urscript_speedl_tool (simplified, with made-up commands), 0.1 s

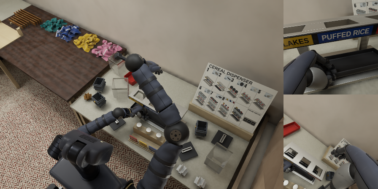R -11 789 725, 0 100 0, 57 0 82, 96, tips 15 -12 123, 21 106 124, 4 106 125, -13 107 122, -28 104 102. L -34 1288 825, 54 82 -15, -50 17 -85, 0, tips 15 -42 123, 23 -54 125, 7 -54 123, -10 -43 56, -22 -42 51. Base. Camera 1337, -4 78 62, 100 5 0

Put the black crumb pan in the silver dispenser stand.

right: speedl(in_tool([0.000, 0.000, 0.000, 0.00, 0.00, 0.00]), a=5)
right: rq_move(0)
right: set_thumb([0.000, 0.000, 0.000])
right: set_index([0.000, 0.000, 0.000])
right: set_middle([0.000, 0.000, 0.000])
right: set_ring([0.000, 0.000, 0.000])
right: set_little([0.000, 0.000, 0.000])
left: speedl(in_tool([-0.001, -0.017, 0.008, 0.00, 0.00, 0.00]), a=5)
left: rq_move(255)
left: set_thumb([0.000, 0.000, 0.000])
left: set_index([0.000, 0.000, 0.000])
left: set_middle([0.000, 0.000, 0.000])
left: set_ring([0.000, 0.000, 0.000])
left: set_little([0.000, 0.000, 0.000])
set_base([0.000, 0.000, 0.00])
